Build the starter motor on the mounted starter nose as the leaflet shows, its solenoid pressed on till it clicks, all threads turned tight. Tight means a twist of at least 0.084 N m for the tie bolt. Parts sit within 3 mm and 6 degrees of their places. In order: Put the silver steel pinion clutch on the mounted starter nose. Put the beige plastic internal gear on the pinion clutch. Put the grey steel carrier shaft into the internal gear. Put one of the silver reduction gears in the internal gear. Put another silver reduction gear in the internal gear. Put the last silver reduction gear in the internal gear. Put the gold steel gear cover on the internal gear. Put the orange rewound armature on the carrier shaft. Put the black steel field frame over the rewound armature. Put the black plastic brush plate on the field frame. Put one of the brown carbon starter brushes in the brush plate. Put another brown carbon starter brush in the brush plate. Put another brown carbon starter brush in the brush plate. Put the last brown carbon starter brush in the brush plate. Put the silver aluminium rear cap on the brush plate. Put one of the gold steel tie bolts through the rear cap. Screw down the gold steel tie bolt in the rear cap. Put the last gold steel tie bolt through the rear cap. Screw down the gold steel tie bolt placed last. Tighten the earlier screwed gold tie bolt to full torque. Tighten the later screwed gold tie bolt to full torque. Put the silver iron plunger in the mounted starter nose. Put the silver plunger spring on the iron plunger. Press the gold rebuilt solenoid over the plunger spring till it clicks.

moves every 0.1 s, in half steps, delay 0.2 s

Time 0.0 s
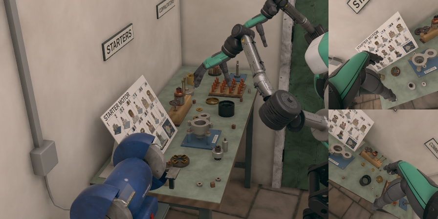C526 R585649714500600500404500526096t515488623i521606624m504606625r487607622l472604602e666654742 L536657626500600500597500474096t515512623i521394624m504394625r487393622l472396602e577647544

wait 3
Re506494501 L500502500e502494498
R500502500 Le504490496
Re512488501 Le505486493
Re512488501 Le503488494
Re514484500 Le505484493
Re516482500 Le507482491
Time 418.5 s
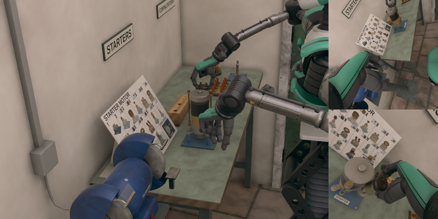C526 R531683680498600501403498525038t515521624i523574625m506574626r490543556l478542551e631614708 L530654513501600500538500408024t515473624i523433625m506434625r490459566l479461560e612620456

R500538496
R500538500
R502536500
R502530500
R500522500
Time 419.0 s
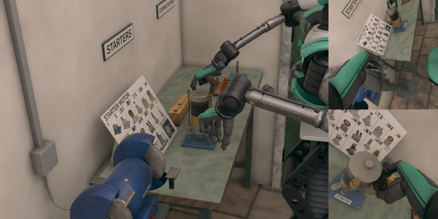C526 R530693679500600504404499527038t515521624i523574625m506574626r490543556l478542550e626616707 L530654513501600500538500408024t515473624i523433625m506434625r490459566l479461560e612620456

R500510498
hold
hold
hold
R500502500
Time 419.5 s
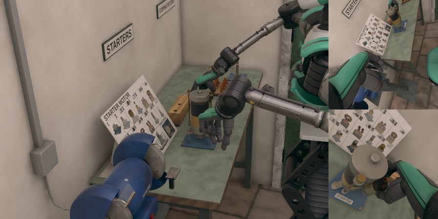C526 R531697679500600504404499527038t515521624i523574625m506574626r490543556l478542550e625618707 L530654513501600500538500408024t515473624i523433625m506434625r490460566l479461560e612620456

R500508500
R500512500
R502518500
R502522502
R502528502
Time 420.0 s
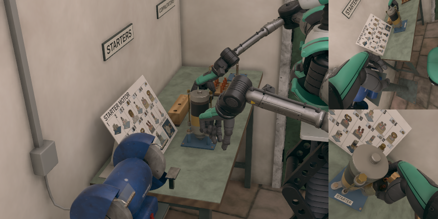C526 R530698679499600504404498527038t515520624i523573625m506574626r490543556l478542550e625618707 L531654512500600500538500408024t515473624i523433625m506434625r490459566l479461560e612620456

R502534502t505541484i498479494m499478492
R504538502
R504542504e492506499
R504544504498498496500e488504497
R504544504
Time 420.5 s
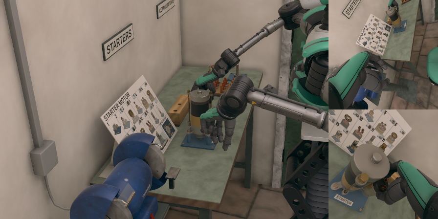C526 R530698679498600504404497527038t513519624i523572625m505573625r490543556l478542550e624618707 L531654512500600500538500408024t515473624i523433625m506434625r490459566l479461560e612620456

hold
hold
R504538504
R504530504
R504524504
R504516504
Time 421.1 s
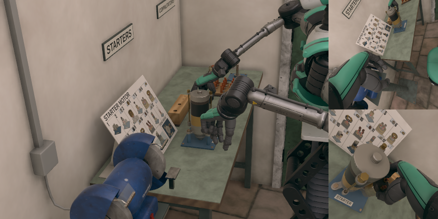C526 R530698679498600504403497526038t513519624i523571625m505573625r490543556l478542550e624617707 L531654512500600500538500408024t515473624i523433625m506434625r490459566l479461560e612620456

R504510504
R502502502
R502496502
R502490502
R502490502
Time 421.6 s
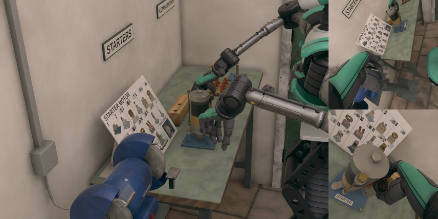C526 R530698679499600503403498526038t514519624i524572625m505573625r490543556l478542550e625617707 L530654512501600500538500408024t515473624i523433625m506434625r490459566l479461560e612620456

hold
hold
R500496500t503532490i498484496m500483494
R500498500t501511498i499494499m500494498
Rt500499500i500501500m500501500
R500498500t500499500i500501500m500501500
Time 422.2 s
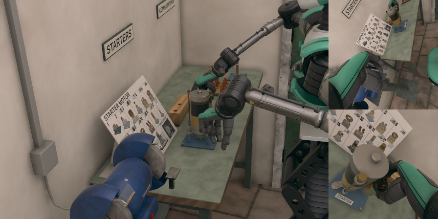C526 R530698679499600503403498526039t514520624i524573625m506574626r490543556l478542550e625617707 L530654513501600500538500408024t515473624i523433625m506434625r490459566l479461560e612620456

Rt500498500i500501500m500502500
Rt500498500i500502500m500503500
Rt500494500i500505500m500506500r500499501l500499501
Rt501496500i500505500m500503500r500499502l501497503
Rt501499500i500503500r500498506l500499504
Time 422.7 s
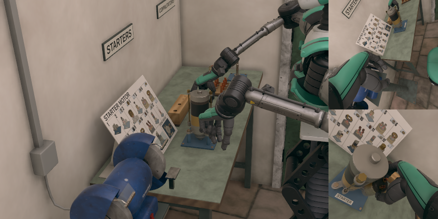C526 R530698679499600503403499526047t514515624i524577625m506578626r490543556l478541551e625617707 L531654513501600500538500408024t515473624i523433625m506434625r490459566l479461560e612620456

Ri500499500m500499499r500499504l501499503
Rl501500506
Rt500501500r500498503
Rt500501500r500498503
Rr500499503l500500502
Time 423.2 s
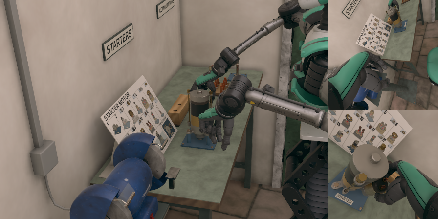C526 R530698679500600503403499526049t515514624i524578625m506578625r490541561l479539558e625617707 L530654513501600500538500408024t515473624i523433625m506434625r490459566l479461560e612620456

R500492500r500500502
R500472500
R502452502500502500500r500501501
R507440507500506500500r500501501
R513438523500512500500
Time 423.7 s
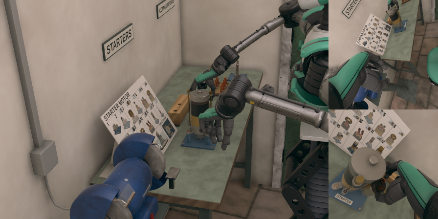C526 R530692679500600503404499526049t515515624i524578625m506579625r490540565l479539560e627616707 L530654513501600500538500408024t515473624i523433625m506434625r490459566l479461560e612620456

R525448544498520500500
R535462561496528498500
R539474564496532498500
R534484559498528498500
R527496543498522498500
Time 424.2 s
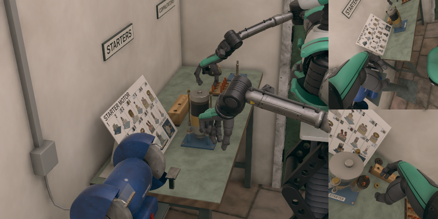C526 R537680691500600501411500545048t515515624i524578625m506579625r490540566l479539560e639615708 L531654513501600500538500408024t515473624i523433625m506434625r490459566l479461560e612620456

R517504526500514500500
R507504511500506500500
hold
hold
hold
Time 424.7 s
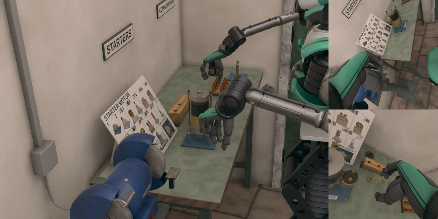C526 R542680697500600500416500555048t515515624i524578625m506579625r490540566l479539560e643616707 L530654513501600500538500408024t515473624i523433625m506434625r490459566l479461560e612620456

hold
hold
hold
hold
hold
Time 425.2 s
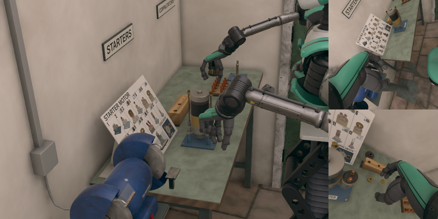C526 R542680697500600500416500555048t515515624i524578625m506579625r490540566l479539560e643616707 L531654513501600500538500408024t515473624i523433625m506434625r490459566l479461560e612620456

hold
hold
hold
hold
hold
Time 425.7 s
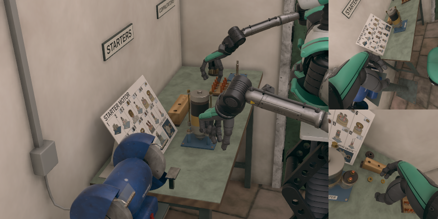C526 R542680697500600500416500555048t515515624i524578625m506579625r490540566l479539560e643616707 L530654513501600500538500408024t515473624i523433625m506434625r490459566l479461560e612620456

done
